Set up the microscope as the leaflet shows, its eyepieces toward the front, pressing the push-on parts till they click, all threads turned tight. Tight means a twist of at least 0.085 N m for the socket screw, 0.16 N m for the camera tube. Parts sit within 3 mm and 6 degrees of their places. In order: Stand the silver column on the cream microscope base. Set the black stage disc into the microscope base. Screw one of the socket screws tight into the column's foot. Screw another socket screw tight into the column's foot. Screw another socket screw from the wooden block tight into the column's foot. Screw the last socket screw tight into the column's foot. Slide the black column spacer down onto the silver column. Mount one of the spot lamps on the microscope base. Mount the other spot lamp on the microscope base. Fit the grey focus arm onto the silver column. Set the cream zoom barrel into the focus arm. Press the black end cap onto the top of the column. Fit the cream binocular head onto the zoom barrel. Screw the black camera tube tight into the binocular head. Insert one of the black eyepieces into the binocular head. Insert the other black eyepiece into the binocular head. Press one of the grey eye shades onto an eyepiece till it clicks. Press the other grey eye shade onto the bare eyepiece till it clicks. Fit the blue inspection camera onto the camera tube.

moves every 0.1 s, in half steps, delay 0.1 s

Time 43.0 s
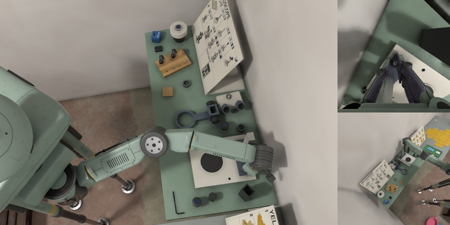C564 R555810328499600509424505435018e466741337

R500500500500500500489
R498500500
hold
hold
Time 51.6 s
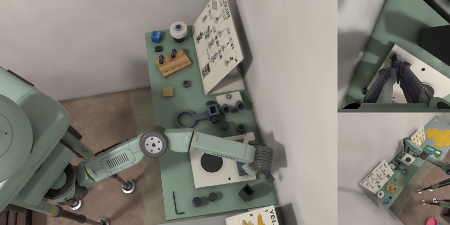C564 R554810327499600509422505438007e466740337

hold
R500500504500506500497
R500500502500540504500
R500500502500578508500
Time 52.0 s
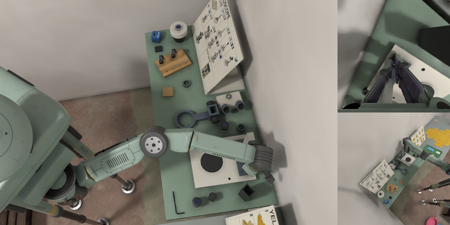C564 R555810327499600509416504446006e466741337

R502500502501598510500
R500500502501602510500
R500500502501604510500
R500500502499604510500
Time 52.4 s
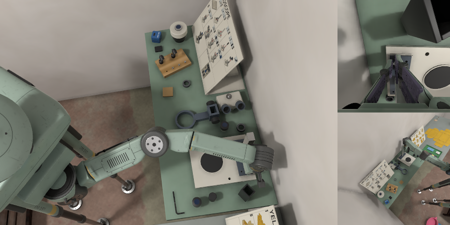C564 R555810327499600510401498515005e466742338

R500500502499600510500
R500500502501602510500
R500500502501602510500
R500500500501604510500e498500500
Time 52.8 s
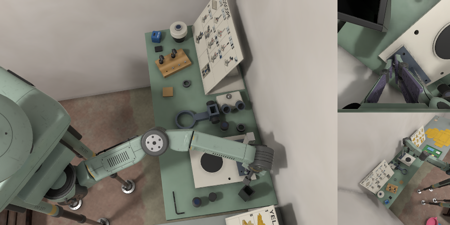C564 R555810327499600509429493570004e467744339

R500500500499602510500
R500500502498596508512
R500500502500562506500
R500502502502526502500
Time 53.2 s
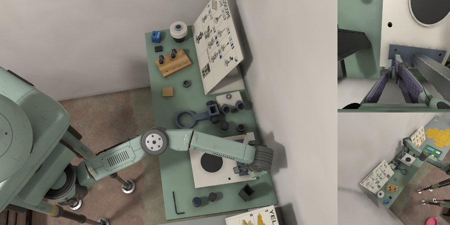C564 R554810327499600509493491599012e466744339

hold
R500500498500500500500
hold
hold
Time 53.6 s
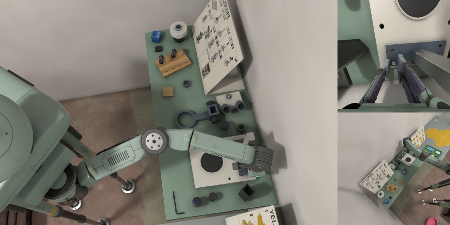C564 R554810327499600510495490599018e466744339

hold
R502500500500460496500
R502500502500418492500
R502500502501398490500
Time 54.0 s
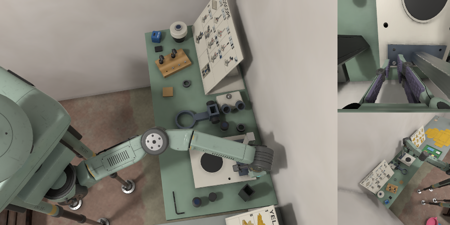C564 R555810327499600509467491594018e466744339

R502500500502400492500
R502500500502398492500
R500500502501396490500
R500500504501398490500e496486496
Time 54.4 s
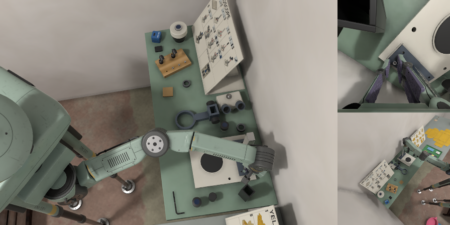C564 R555810327499600510409495541018e467744337

R498500502499398490500
R500498502501398490500
R498500502501398490500
R500500500501398490500
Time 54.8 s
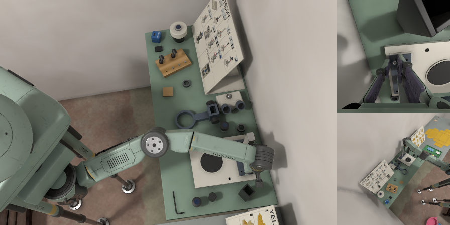C564 R555810328499600510405502469018e466741337

R500500502499406490500
R500500500500440494500
hold
R500500498500496500500
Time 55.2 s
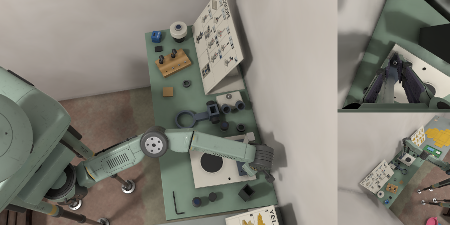C564 R555810328499600509422505438018e466740337

R500500500500500500489
hold
hold
hold
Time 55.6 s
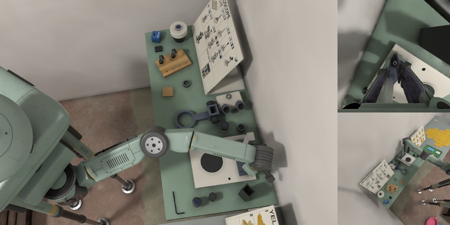C564 R554810327499600509422505438008e466740337

hold
hold
R500500502500506500500
R500500502500540504497
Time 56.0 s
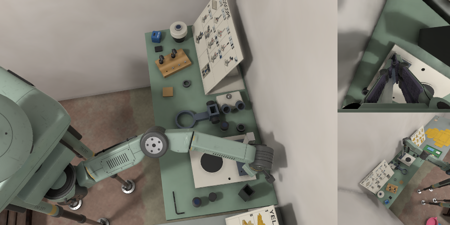C564 R555810327499600509421505439006e466740337

R502500502500578508500
R502500502500598508500
R502500502500604508500
R502500502501604510500
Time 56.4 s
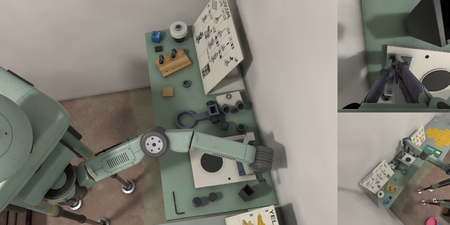C564 R555810327499600509400499505005e466742338

R502500500501604510500
R502502500499602510500
R502502500499604510500
R500502500499604510500
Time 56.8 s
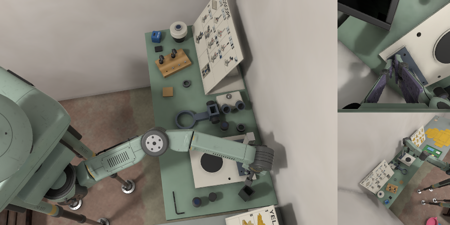C564 R555810327499600509429493570004e467744338

R500502500500602508500
R500502500500604508500e502498502
R500502500499598510512
R502502502500564508500
